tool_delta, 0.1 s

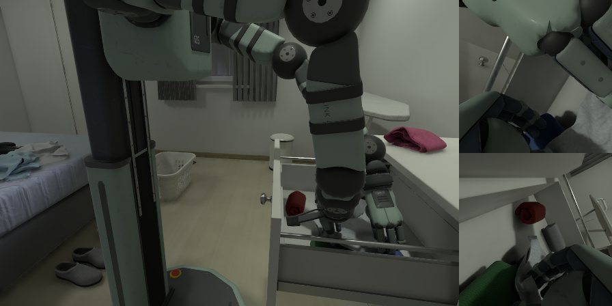R 228 364 497, 24 97 6, 16 -10 98, 26, tips 12 21 104, 17 60 105, 4 60 105, -11 58 103. L 328 362 469, 24 97 6, 15 -10 98, 25, tips 13 -21 104, 18 -58 106, 3 -58 106, -11 -57 103. Base. Camera 1066, 0 32 95, 100 0 0

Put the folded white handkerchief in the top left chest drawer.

R499500500500500500509t500494500i500504500m500503500r500504499 L500500500500500500508t500504500i499497499m501496500r501495499 B500500500
